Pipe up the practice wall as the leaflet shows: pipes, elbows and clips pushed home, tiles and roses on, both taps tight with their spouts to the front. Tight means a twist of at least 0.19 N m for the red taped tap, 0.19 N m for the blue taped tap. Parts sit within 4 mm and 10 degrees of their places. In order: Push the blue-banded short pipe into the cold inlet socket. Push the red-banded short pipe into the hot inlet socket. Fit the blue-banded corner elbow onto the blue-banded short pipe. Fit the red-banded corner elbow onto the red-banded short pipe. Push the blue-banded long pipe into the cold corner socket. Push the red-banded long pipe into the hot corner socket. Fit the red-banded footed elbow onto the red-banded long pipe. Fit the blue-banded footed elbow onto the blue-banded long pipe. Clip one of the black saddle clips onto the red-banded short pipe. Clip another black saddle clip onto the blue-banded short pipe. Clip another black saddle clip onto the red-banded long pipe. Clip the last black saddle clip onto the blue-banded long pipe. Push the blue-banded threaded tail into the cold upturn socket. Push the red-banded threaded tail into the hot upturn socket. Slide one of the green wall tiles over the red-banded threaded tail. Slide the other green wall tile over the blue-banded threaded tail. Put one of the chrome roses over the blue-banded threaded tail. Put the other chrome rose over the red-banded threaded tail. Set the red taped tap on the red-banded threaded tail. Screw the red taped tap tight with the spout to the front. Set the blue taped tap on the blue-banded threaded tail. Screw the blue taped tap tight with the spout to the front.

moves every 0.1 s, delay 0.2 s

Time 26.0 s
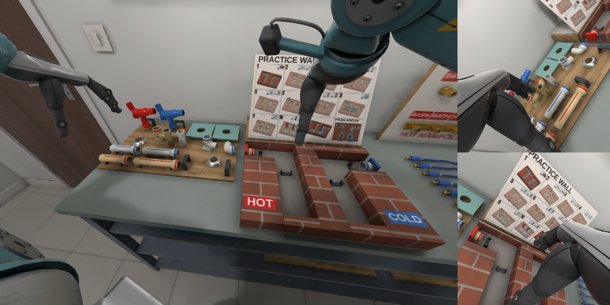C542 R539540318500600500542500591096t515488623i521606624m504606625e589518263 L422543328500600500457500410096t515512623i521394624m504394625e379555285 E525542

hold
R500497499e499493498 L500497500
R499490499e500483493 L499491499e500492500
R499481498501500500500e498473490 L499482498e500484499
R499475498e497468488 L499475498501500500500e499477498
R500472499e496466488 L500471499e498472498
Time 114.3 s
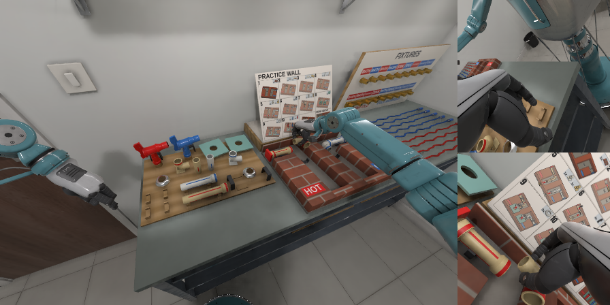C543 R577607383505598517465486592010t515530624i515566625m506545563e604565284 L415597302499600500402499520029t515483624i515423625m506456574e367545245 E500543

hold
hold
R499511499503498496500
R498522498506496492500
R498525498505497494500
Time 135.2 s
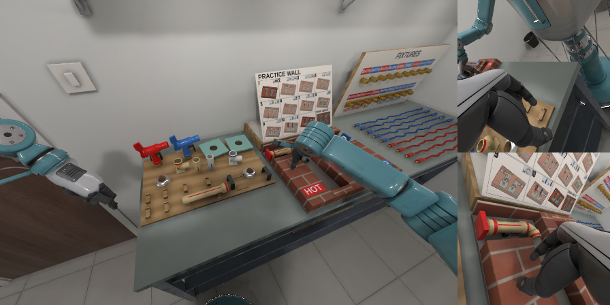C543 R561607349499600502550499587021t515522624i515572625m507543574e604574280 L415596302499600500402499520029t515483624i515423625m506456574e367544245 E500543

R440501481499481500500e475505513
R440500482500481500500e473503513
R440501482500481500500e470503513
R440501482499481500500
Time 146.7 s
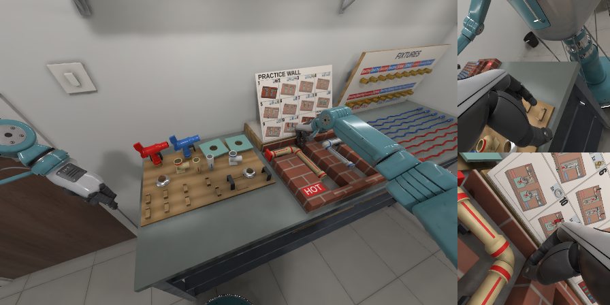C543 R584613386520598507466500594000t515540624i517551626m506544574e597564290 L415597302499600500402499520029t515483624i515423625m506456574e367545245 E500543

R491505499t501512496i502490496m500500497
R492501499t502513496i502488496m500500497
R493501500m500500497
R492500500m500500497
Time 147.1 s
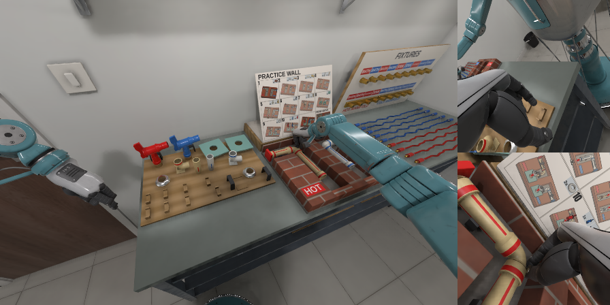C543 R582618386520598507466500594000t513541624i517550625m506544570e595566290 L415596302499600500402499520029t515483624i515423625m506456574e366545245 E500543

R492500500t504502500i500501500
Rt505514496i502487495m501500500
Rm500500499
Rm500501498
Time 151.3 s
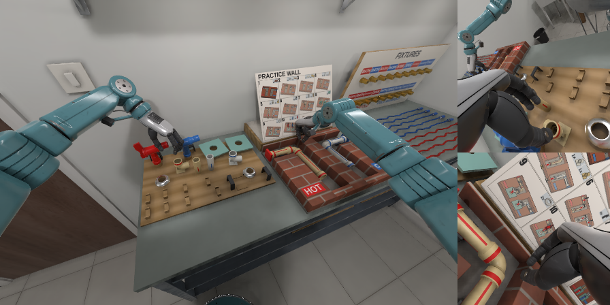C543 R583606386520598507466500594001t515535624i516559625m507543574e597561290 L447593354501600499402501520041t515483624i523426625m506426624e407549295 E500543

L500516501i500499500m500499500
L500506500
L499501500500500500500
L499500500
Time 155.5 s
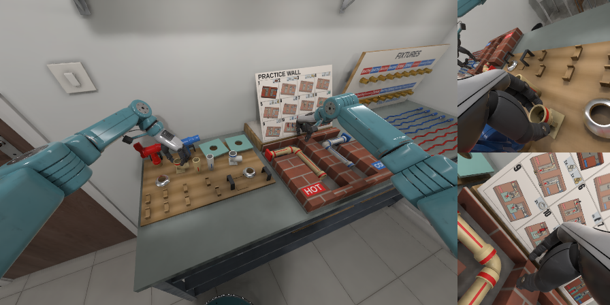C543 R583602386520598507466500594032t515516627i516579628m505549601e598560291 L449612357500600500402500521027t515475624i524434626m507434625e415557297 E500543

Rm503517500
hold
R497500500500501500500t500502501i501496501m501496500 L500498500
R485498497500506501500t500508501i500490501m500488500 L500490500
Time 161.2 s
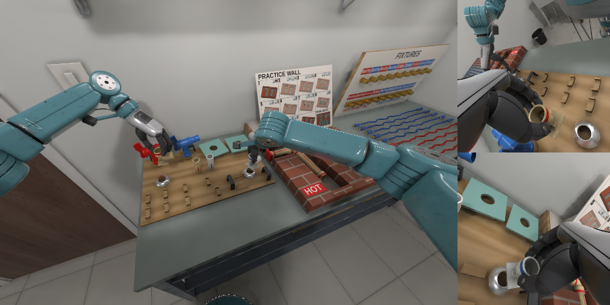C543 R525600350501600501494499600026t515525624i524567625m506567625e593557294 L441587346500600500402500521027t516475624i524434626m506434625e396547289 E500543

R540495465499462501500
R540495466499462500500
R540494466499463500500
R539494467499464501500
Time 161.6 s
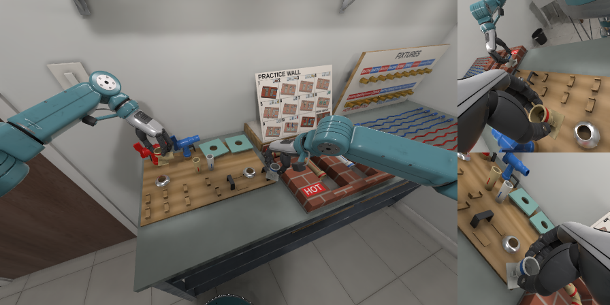C543 R542598335501600500443500582026t515525624i524567625m506567625e617553276 L441587346500600500402500521027t516475624i524434626m506434625e396547289 E500543

R532495473500470501500
R524497480500477501500 Lt500484496i498509497
R514498489499486500500
R506499496
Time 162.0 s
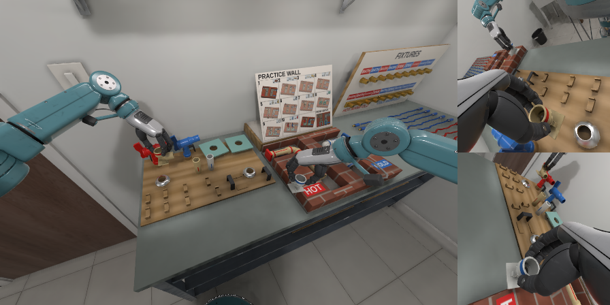C543 R558596321500600501410500544026t515525624i524567625m506567625e628549260 L441587346500600500402500521027t516475624i524434626m506434625e396547289 E500543

hold
hold
hold
B502495500
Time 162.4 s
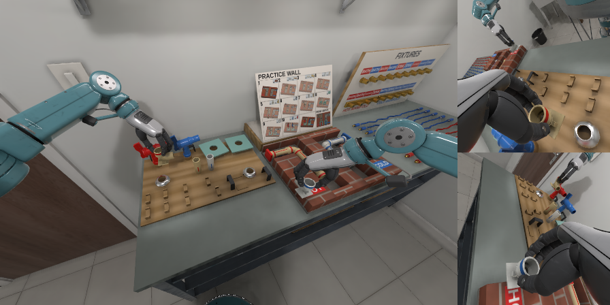C543 R562595318500600500406500533026t515525624i524567625m506567625e630548257 L441587346500600500402500521027t515475624i523434625m506434625e396547289 E500543

B505486500
B509476500
B513465500
B516456500
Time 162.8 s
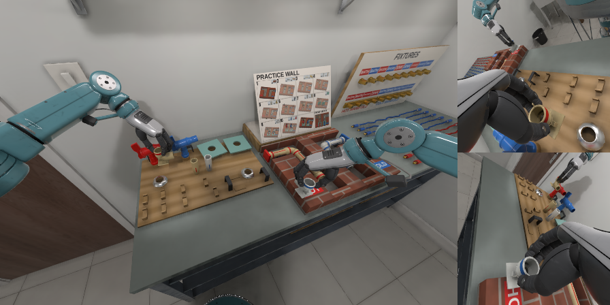C543 R562595318500600500406500533026t515525624i524567625m506567625e629548257 L441587346500600500402500521027t515475624i523434625m506434625e395547288 E500543

B519450500
B521445500
B521441499
B522440499
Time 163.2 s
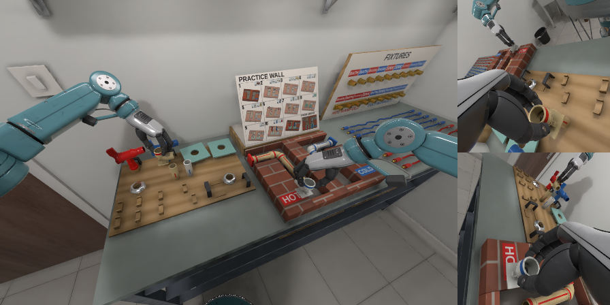C543 R562595318500600500406500533026t515525624i524567625m506567625e627548257 L441587346500600500402500521027t515475624i523434625m506434625e393547288 E500543

B522442500
B521445500
B518450500
B516457500
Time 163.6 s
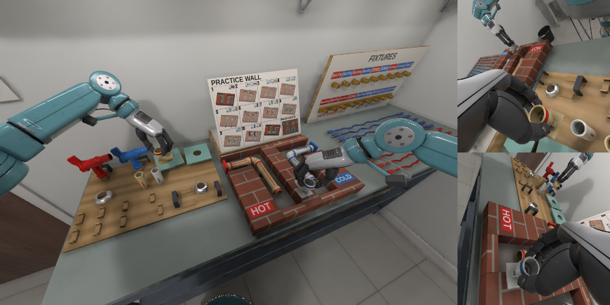C543 R561596318500600500406500533026t515525624i524567625m506567625e626548256 L441587346500600500402500521027t515475624i523434625m506434625e392547287 E500543

B513465500
B509474500
B505485500
hold
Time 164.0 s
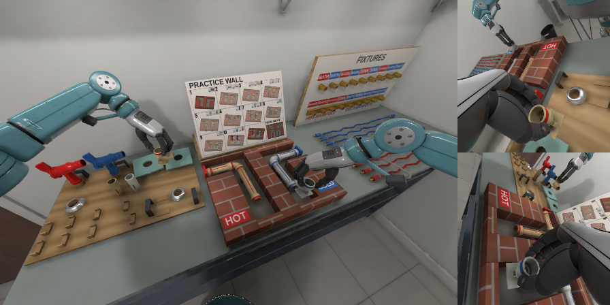C543 R561596318500600500406500533026t515525624i524567625m506567625e628548257 L441587346500600500402500521027t515475624i523434625m506434625e394547288 E500543

hold
hold
hold
hold
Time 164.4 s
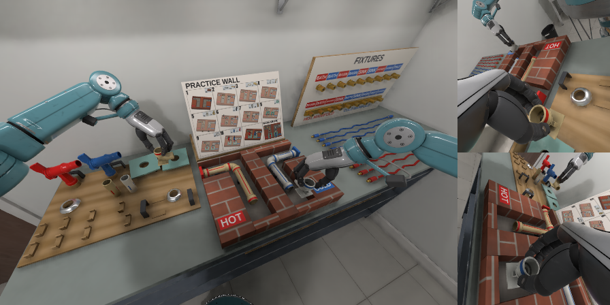C543 R562595318500600500406500533026t515525624i524567625m506567625e630548258 L441587346500600500402500521027t515475624i523434625m506434625e396547289 E500543

hold
hold
R498511500501500500500
R497521499502500500500
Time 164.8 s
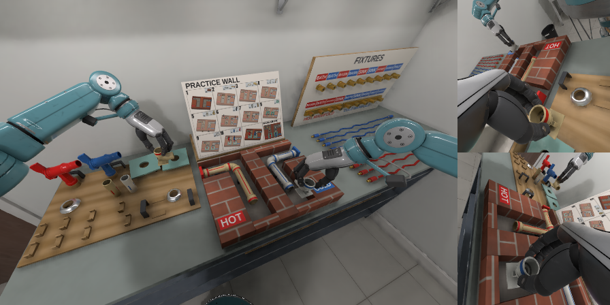C543 R562595318500600500406500533026t515525624i524567625m506567625e630548258 L441587346500600500402500521027t515475624i523434625m506434625e396547289 E500543

R498517499t502516496i498492498
hold
hold
hold
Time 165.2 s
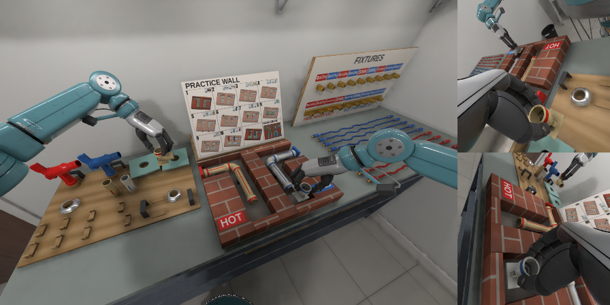C543 R561601318500600502406500533026t515525624i524567625m506567625e630550257 L441587346500600500402500521027t515475624i523434625m506434625e396547289 E500543

R500510500500500499500t502518495i499491498m500492497
R500520500
R499522500
R500519500t501518495
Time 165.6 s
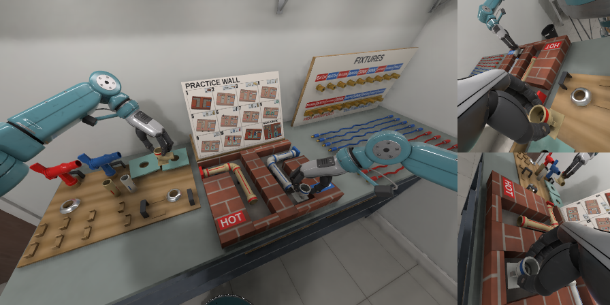C543 R561604318501600502406500533026t516525624i524567625m506567625e629551257 L441587346500600500402500521027t515475624i523434625m506434625e396547289 E500543

R500512500
R500505501
R499501501
R499500502
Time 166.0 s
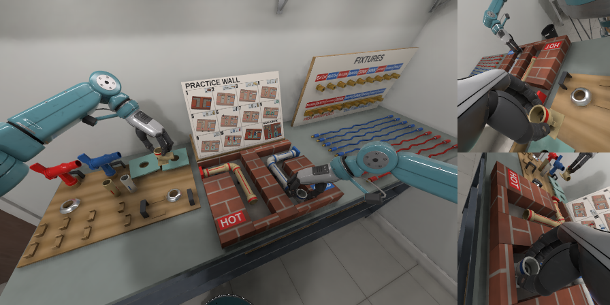C543 R561611318501600502406500533026t516525624i524567625m506567625e629553258 L441587346500600500402500521027t515475624i523434625m506434625e396547289 E500543

R498500506
R497500509
R496501510502500500500
R496501510504500501500
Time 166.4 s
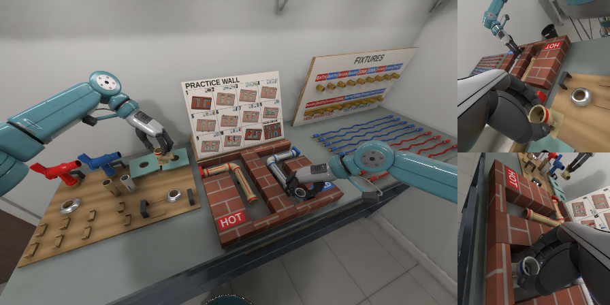C543 R560611320501600502406500533026t516525624i524567625m506567625e628554259 L441587346500600500402500521027t515475624i523434625m506434625e396547289 E500543

R497500509506500502500
R498500508508500503500
R498500505506500502500
R499500504
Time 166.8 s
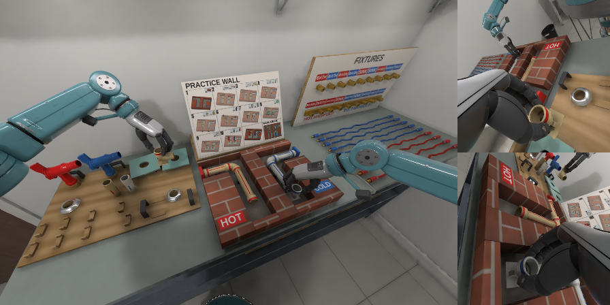C543 R558611324499600508406497533026t516525624i524566625m506567625e627555261 L441587346500600500402500521027t515475624i523434625m506434625e396547289 E500543

R500500500496500499500
R501500496491501497500
R501500496493501497500
R501500496497500499500
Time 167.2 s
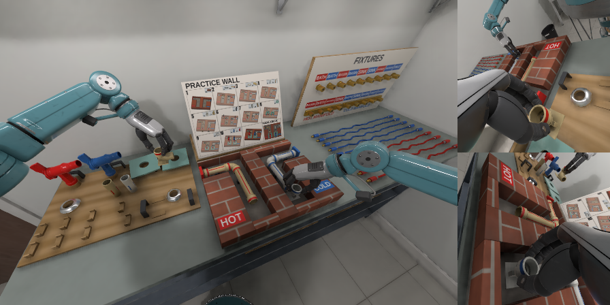C543 R559611324499600507405497533026t516525624i524566625m506566625e627555260 L441587346500600500402500521027t515475624i523434625m506434625e396547289 E500543

hold
hold
R499501499t501513497i499493498m501493498
R499501500t500504499i500497499m500498499
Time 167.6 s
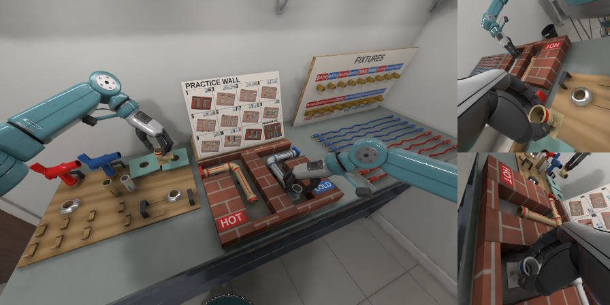C543 R559611323501600503406500533026t515526624i524567625m506567625e627555261 L441587346500600500402500521027t515475624i523434625m506434625e396547288 E500543

R499500500t500499500i500501500m500501500
R499499500i500502500m500502500
R500491500t500499500i500502500m500502500
R500481500t500499500i500503500m500503500
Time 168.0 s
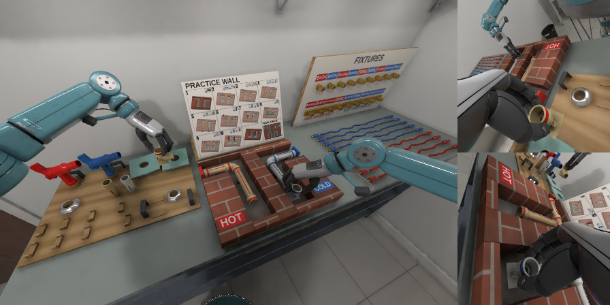C543 R558611324501600502406500533029t515523624i524568625m506568625e626555262 L441587346500600500402500521027t515475624i523434625m506434625e396547289 E500543

R500479500t500495500i500506500m500505500
R500483500i500506500m500505500
R500490500
R500496500
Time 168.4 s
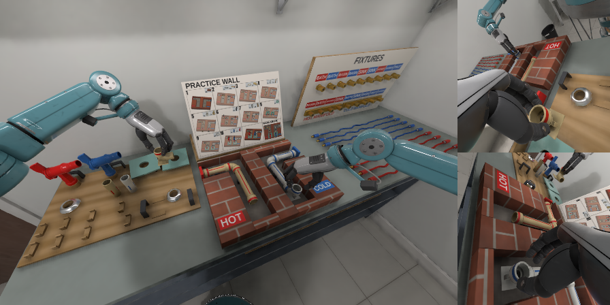C543 R558604324501600502406500533037t515520624i524573625m506573625e627553262 L441587346500600500402500521027t515475624i523434625m506434625e396547289 E500543

hold
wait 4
R499501499
hold
hold
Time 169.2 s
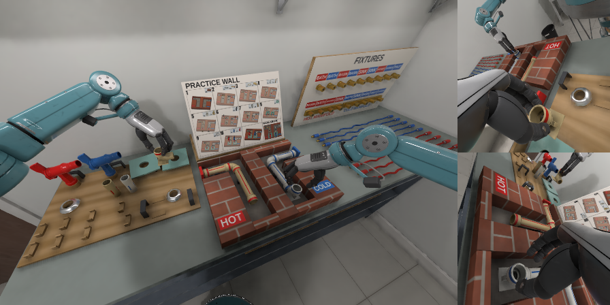C543 R558603324501600502406500533042t515518624i524575625m506575625e627553262 L441587346500600500402500521027t515475624i523434625m506434625e396547289 E500543

hold
L513501494500493500500
L528503487500485500500
L540505480500478500500
L548505477500473499500
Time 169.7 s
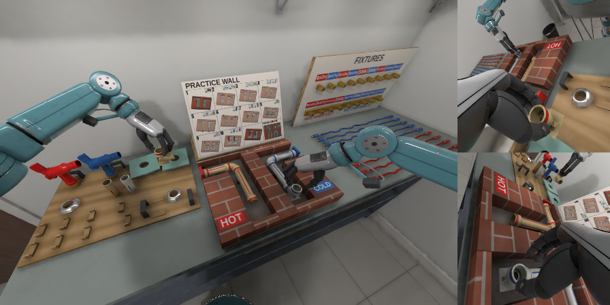C543 R558603323501600502406500533042t515518624i524575625m506575625e627553262 L443587345500600500401500517027t515475624i523434625m506434625e395548288 E500543

L553506475500470499500e490499491
L554506474500470499500
L555505474500470498500
R500500500 L555506474500470498500
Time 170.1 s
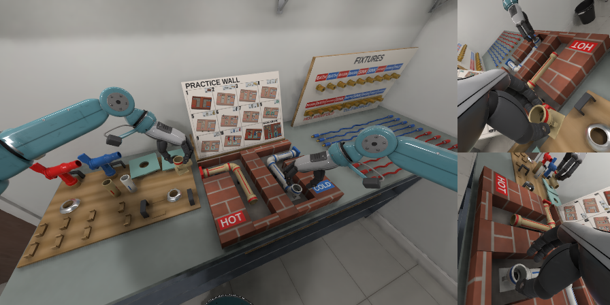C543 R558603324501600502406500533042t515518624i524575625m506575625e627553262 L462590336499600500402499480027t515475624i523434625m506434625e389549283 E500543

L555505474500470498500
L554505474500470499500
L554506475500470499500
L554506475500470499500
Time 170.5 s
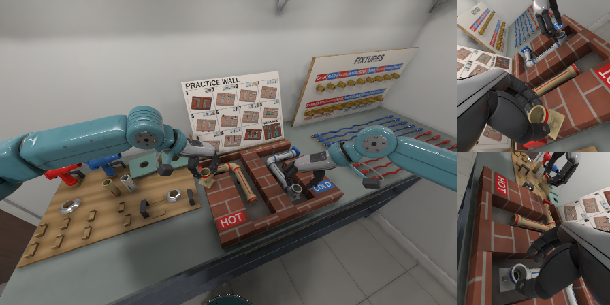C543 R558603324501600502406500533042t515518624i524575625m506575625e627553262 L485593325500600499420500440027t515475624i523434625m506434625e396549289 E500543

L554505475500470498500
L553506475500470499500e579508517
L547506478500473499500
L539506482500478499500
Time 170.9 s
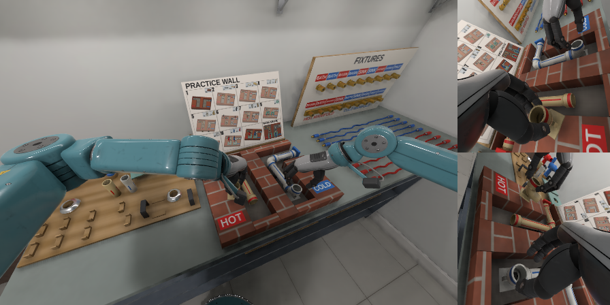C543 R558603324501600502406500533042t515518624i524575625m506575625e627553262 L508595314502600500453500412027t515475624i523434625m506434625e422554300 E500543

L525511488500486500500
L513514493500493500500
L504510498
hold
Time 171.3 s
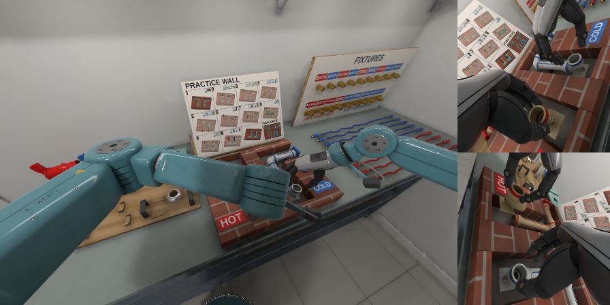C543 R558603323501600502406500533042t515518624i524575625m506575625e627553262 L524599306502600500483500401027t515475624i523434625m506434625e448557301 E500543

L500500500
L500500500500500500500
L500502500t500483496m501507498
L501510499500500501500t500482495i499510498m501508498
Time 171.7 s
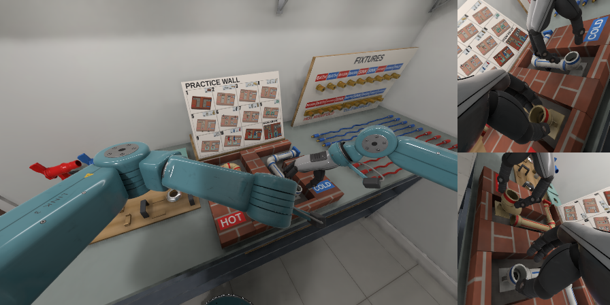C543 R558603323501600502406500533042t515518624i524575625m506575625e627553262 L525601306502600500485501401027t515475624i523434625m506434625e450559300 E500543

L501519499500500502500m500508497
L501522500500500502500
L500519500e500506498
L500512500t503482495m500509497e499502499
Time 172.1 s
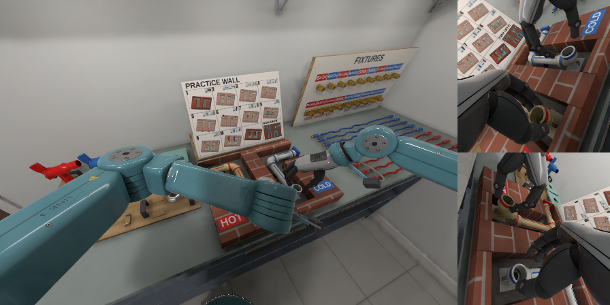C543 R558603323501600502406500533042t515518624i524575625m506575625e627553262 L526607306500600500485500401027t513475624i524434626m506433626e451561300 E500543

L500505501
L499503502
L498503503
L497503506
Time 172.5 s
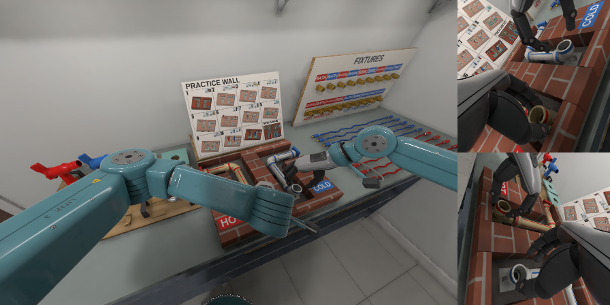C543 R558603324501600502406500533042t515518624i524575625m506575625e627553263 L526610306500600500485500401027t513475624i524434626m506433626e451562300 E500543

L496504510
L495504513502500501500
L496502511503500501500
L496501509506500502500
